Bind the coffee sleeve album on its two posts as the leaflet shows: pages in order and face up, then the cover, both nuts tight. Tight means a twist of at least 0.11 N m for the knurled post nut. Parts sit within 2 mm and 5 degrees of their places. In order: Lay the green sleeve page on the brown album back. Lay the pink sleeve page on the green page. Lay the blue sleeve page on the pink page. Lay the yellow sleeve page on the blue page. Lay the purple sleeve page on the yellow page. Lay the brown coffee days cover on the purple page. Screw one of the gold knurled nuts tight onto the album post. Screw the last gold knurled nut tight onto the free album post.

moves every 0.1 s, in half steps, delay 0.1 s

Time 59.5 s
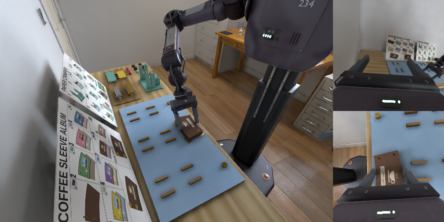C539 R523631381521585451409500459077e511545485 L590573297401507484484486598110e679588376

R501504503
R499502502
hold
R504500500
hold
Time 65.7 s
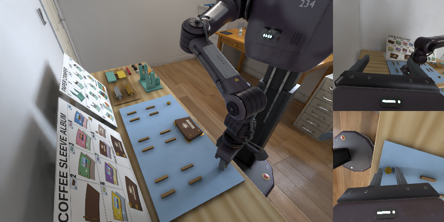C539 R551636335500600500429500430036e524538397 L590573297401507484484486598110e679588376

R501498503498500499476
hold
hold
hold
hold
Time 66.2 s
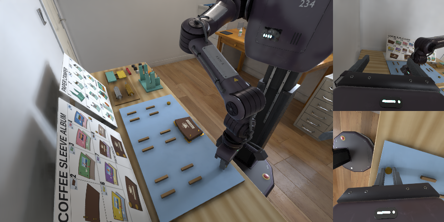C539 R551636335500600500429500430020e524538397 L590573297401507484484486598110e679588376

hold
hold
R501498503500500500490
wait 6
R498488504
R498474504
R499456508500496500500
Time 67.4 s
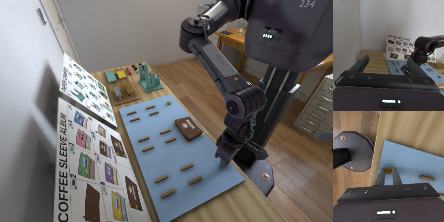C539 R551635335500600500429500430020e524538397 L590573297401507484484486598110e679588376

R495444515500492500500e484462506
R486448531500484500500e473444517
R481458548500474500500e465452531
R471472568501464498500
R462482582501454498500
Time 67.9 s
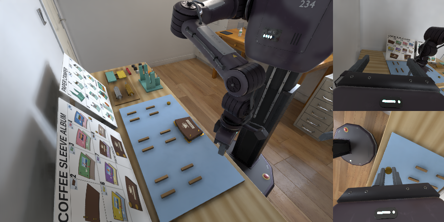C539 R547622345500600499445499417020e514525405 L590573297401507485484486598110e679588376

R461490590502450501500
R462490588502450501500
R464492587502450501500
R466494583500454500500
R471500568500462500500
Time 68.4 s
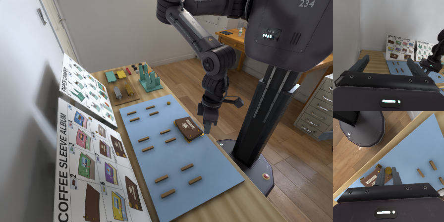C539 R536620368500600500489500401020e503519426 L590573297401507485484486598110e679588376

R478506551500472500500
R487512529500484500500
R497514512502494501500
R501508503
R502502501500500500500
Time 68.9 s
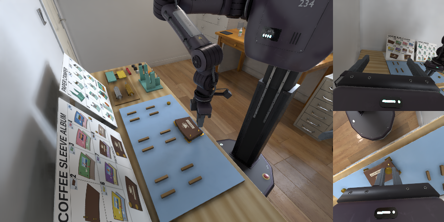C539 R533622375500600500503500400020e501519432 L590573297401507484484486598110e679588376

hold
hold
hold
hold
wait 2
R499508502
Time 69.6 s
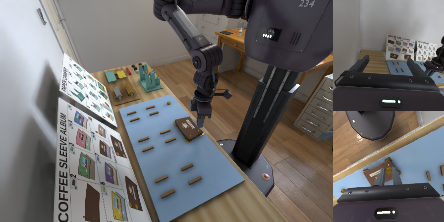C539 R533622375500600500503500400020e501519432 L590573297401507484484486598110e679588376

R499520502
R499530502
R501534503
R501526503
R501516503
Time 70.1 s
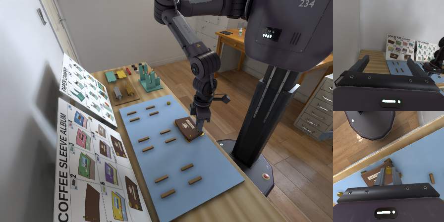C539 R533629375500600500503500400020e501522431 L590573297401507484484486598110e679588376

R502508501
R501506503
R499504502
hold
hold
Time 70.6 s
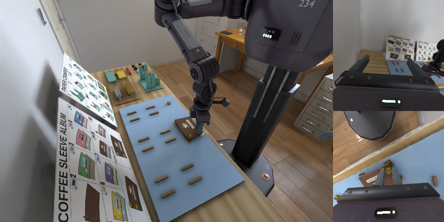C539 R533631375500600500503500400020e502524430 L590573297401507484484486598110e679588376

hold
R501500503500544500500
R501500503500590500500
R500500504500604500500
R502500505500604500500
R503500503500604500500
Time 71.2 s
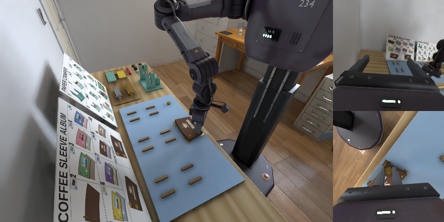C539 R533631375500600500443500418020e501529433 L590573297401507484484486598110e679588376

R501500503500606500500e499516506
R501500503500606500500
R503500503500606500500
R503500503500604500500
R504500502500604500500
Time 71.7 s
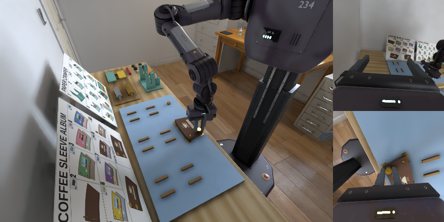C539 R533632376500600500400500504020e501535436 L590573297401507484484486598110e679589376

R504500502500606500500e501502498
R504500502500606500500
R504500502500604500500e500494496
R504500502500604500500e500494496
R504500502501606498500
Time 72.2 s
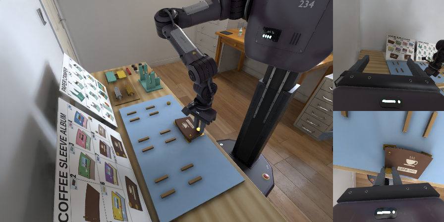C539 R533632375500600500450500586020e502535435 L590573297401507484484486598110e679588376

R502500501501606498500e500502500
R503500499500604500500e500496496
R503500499500604500500e502504496
R503500499500606500500e500496496
R502500501500606500500
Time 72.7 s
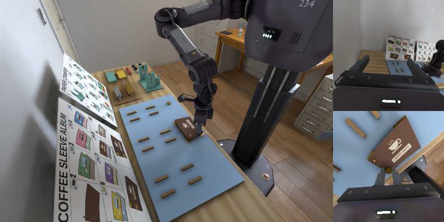C539 R533632375500600500546500589020e502535435 L590573297401507484484486598110e679588376

R502500501500606500500e501502498
R499500502500604500500e499494497
R499500502500604500500
R499500502500606500500e501500498
R499500502500606500500
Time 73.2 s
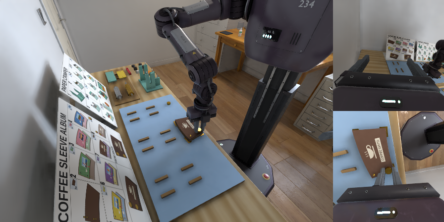C539 R533632375500600500600500508020e502536436 L590573297401507484484486598110e679588376

R499500502500598500514e502508501
R499500502500562500509
hold
hold
hold
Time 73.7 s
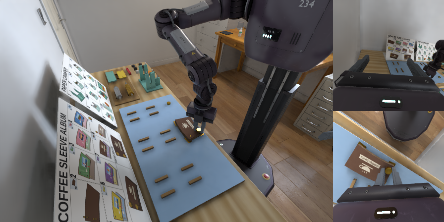C539 R533632375500600500588500453024e502537436 L590573297401507484484486598110e679588376

hold
R501498503500492500500
R501498503500456500500
R501498503500416500500
R502498501500398500500e498478488
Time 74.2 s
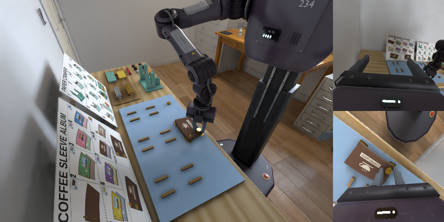C539 R533632375500600500597500475029e502535435 L590573297401507484484486598110e679588376

R504498502500396500500
R501498503500394500500
R501500503498394499500e500478491
R501500503498394499500
R501498503500396500500
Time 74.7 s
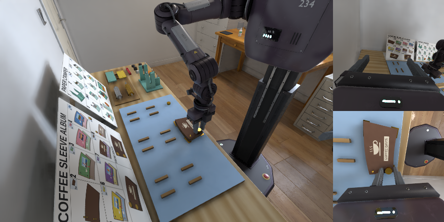C539 R533632375500600500573500568029e501529433 L590573297401507484484486598110e679589376

R501498503500396500500e503474484
R501498503500394500500
R499498502500394500500
R500498500498396499500e503474484
R501500503498396499500
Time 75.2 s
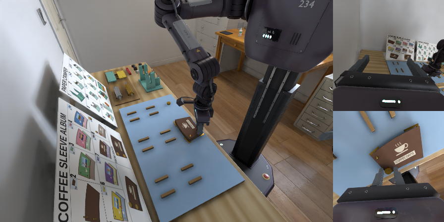C539 R533632375500600500481500598029e502522429 L590573297401507484484486598110e679588376

R501498503500396500500
R501498503500394500500
R502498501498394499500e502490496
R501498503498396499500e498502504
R501500503500396500500e500502500 Le500502496
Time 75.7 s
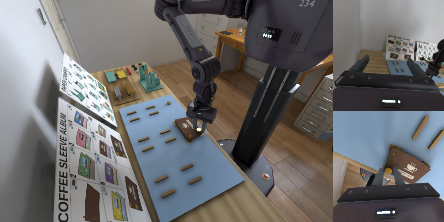C539 R533632375500600500407500537029e503518427 L590573297401507484484486598110e679588376

R499500502500394500500e502504496
R499498502500394500500e500500500
R501498503498396499500e498500504
R501500503498396499500e499500502
R501500503500394500500e502504496
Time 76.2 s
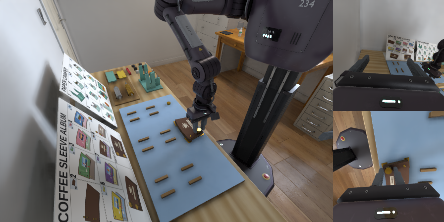C539 R533632375500600500419500441029e503518427 L590573297401507484484486598110e679588376

R501498503500394500500e502500496
R502498501500396500500
R500498500500402500500
R499498502500440500500
R501500503500480500500
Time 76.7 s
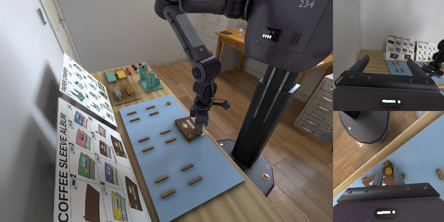C539 R533631375500600500500500400029e504515425 L590573297401507484484486598110e679589376

hold
R499498502498500499485
hold
hold
hold
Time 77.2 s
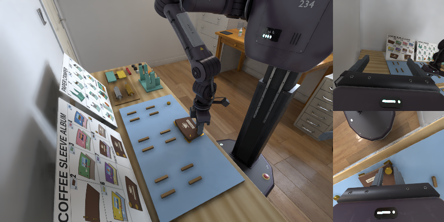C539 R533631375500600500503500400029e504515425 L590573297401507484484486598110e679589376

hold
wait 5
R501500503500500500493
hold
hold
R501500503500544500500
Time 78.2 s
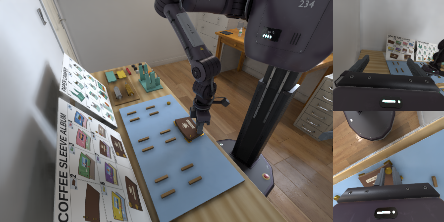C539 R533631375500600500503500400020e504515425 L590573297401507484484486598110e679589376

R501500503500590500500
R501500503500604500500
R501500503500604500500
R501500503500606500500
R501500503500606500500
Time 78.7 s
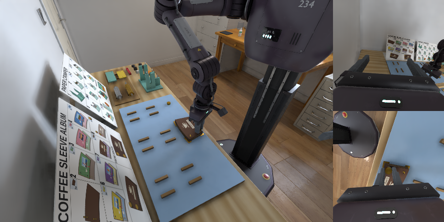C539 R533631375500600500421500438020e502523430 L590573297401507484484486598110e679589376

R501500503500606500500e499522508
R502500501500604500500
R502500501500604500500
R501500503500606500500
R501500503500606500500
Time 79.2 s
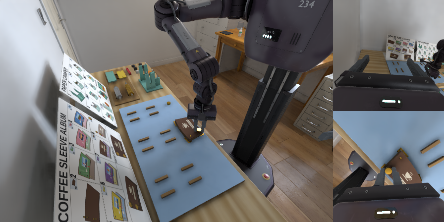C539 R533631375500600500406500534020e501529433 L590573297401507484484486598110e679589376

R501500503500604500500
R501500503500604500500e501520507
R501500503500606500500
R502500501500606500500
R502500501500604500500e501512503
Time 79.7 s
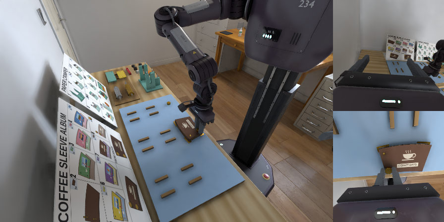C539 R533632375500600500478500598020e502536436 L590573297401507484484486598110e679588376

R502500501500604500500e499494497
R502500501500606500500
R502502501500606500500e500502500
R501502503500606500500e499494497
R501502503500604500500
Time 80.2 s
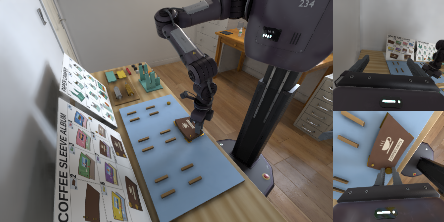C539 R533632375500600500571500571020e502535435 L590573297401507484484486598110e679588376

R501502503500604500500e500502500
R501502503500606500500e501502498
R501502503500606500500e500502500
R501502503500606500500e501500498
R501502503500598500515
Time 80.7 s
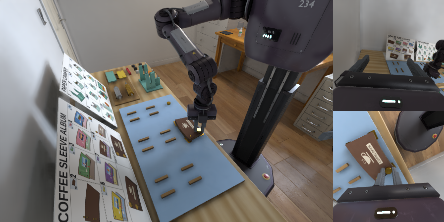C539 R533632375500600500598500478020e502536436 L590573297401507484484486598110e679588376

R501502503500560500509e500502500
R501502503500520500500
hold
hold
hold
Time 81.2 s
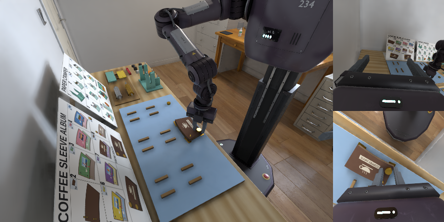C539 R533632375500600500588500453029e502536436 L590573297401507484484486598110e679589376

R501498503500492500500
R501498503500456500500
R502498501500416500500
R500498500500398500500
R499498502500394500500e498474490
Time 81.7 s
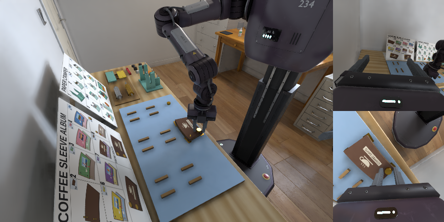C539 R533632375500600500600500504029e501534434 L590573297401507484484486598110e679589376

R501498503498394499500
R501498503498396499500
R501500503500396500500e502478486
R501500503500394500500
R500498500499394502500
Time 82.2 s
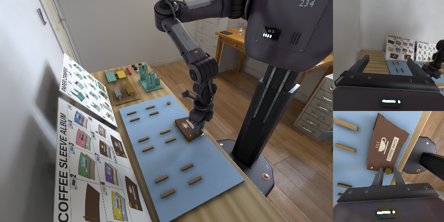C539 R533632375500600500550500587029e502527432 L590573297401507484484486598110e679588376

R501498503500394500500e502474486
R499498502500394500500
R499498502498396499500e505472485
R502498501498396499500
R501498503500396500500
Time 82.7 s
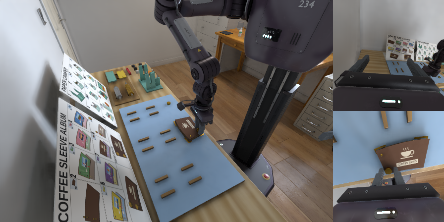C539 R533632375500600500453500588029e502520428 L590573297401507484484486598110e679589376

R501498503500396500500e504492491
R499498502500394500500
R501500503500394500500e501504498
R502498501498396499500e498506504
R501500503498396499500e498506506
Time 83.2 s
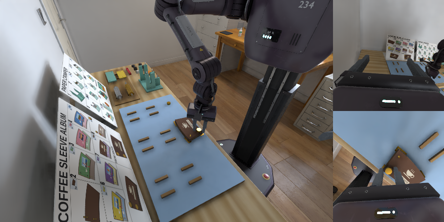C539 R533632375500600500400500508029e503518427 L590573297401507484484486598110e679589376

R499500502500394500500e501500498
R501500503500394500500e500502500 Le499500497
R501498503500396500500e501500498
R499498502500396500500e501502498
R501498503500394500500
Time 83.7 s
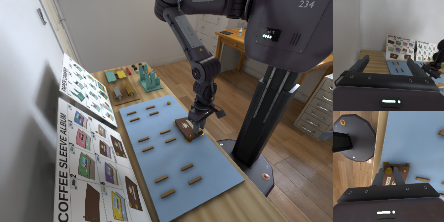C539 R533632375500600500440500420029e503518427 L590573297401507484484486598110e679589376

R501498503500394500500
R499498502500402500500
R499498502500440500500
hold
R501500503500498500500
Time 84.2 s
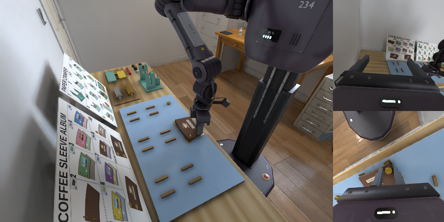C539 R533632375500600500503500400029e504514424 L590573297401507484484486598110e679589376

R501500503500500500485
hold
hold
hold
hold
hold
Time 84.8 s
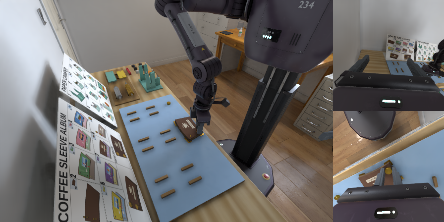C539 R533632375500600500503500400020e504514424 L590573297401507484484486598110e679589376

R501498503498500499492
hold
hold
R502500501500544500500
R502500501500590500500
R501500503500604500500
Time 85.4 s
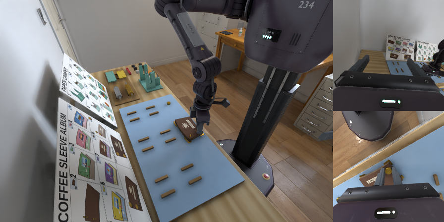C539 R533632375500600500480500402020e503517426 L590573297401507484484486598110e679589376

R501500503500604500500
R501500503500604500500
R501500503500606500500
R501500503500606500500e497524512
R501500503500604500500
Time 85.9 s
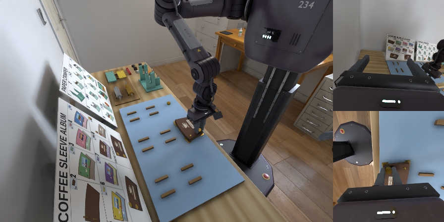C539 R533632375500600500406500465020e502525430 L590573297401507484484486598110e679589376

R501500503500604500500
R501500503499606502500
R502500501499606502500e499518508
R502500501500604500500
R502500501500604500500
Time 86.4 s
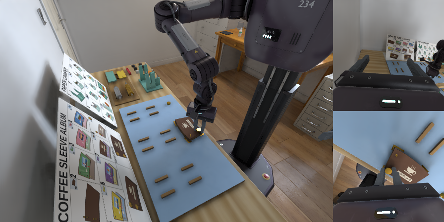C539 R533632375500600500420500560020e501531434 L590573297401507484484486598110e679589376

R501500503500606500500
R501500503500606500500
R501500503500604500500
R501500503500604500500e503506499
R501500503500606500500e501492494
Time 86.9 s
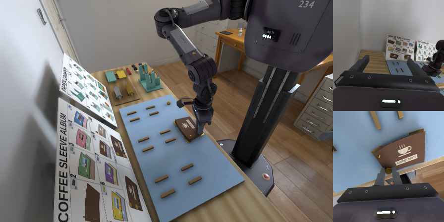C539 R533632375500600499508501600020e502536436 L590573297401507484484486598110e679588376

R501500503500606500500
R501500503500606500500e502502496
R501500503501606498500e501496494
R501500503501604498500
R501500503500604500500e502500496
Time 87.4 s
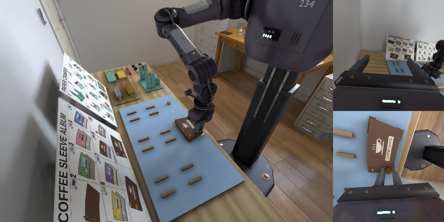C539 R533632375500600500589500546020e502537436 L590573297401507484484486598110e679589376

R501502503500606500500
R501502503501606498500e501500498
R501502503500598500514e500496496
R501502503500560500509
hold
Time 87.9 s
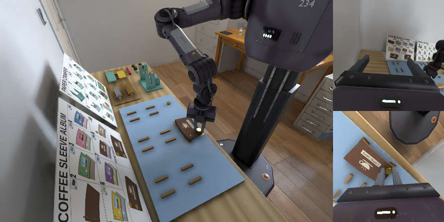C539 R533632375499600500590500456020e502536436 L590573297401507484484486598110e679588376

hold
R502500501500500500500
hold
R500498500500492500500
R499498502500454500500
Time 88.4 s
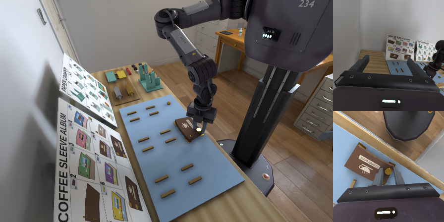C539 R533632375500600500588500453029e502536436 L590573297401507484484486598110e679588376

R501498503500416500500e498478490
R501498503500398500500
R500498500500394500500
R502498501500396500500e498474488
R501500503500396500500
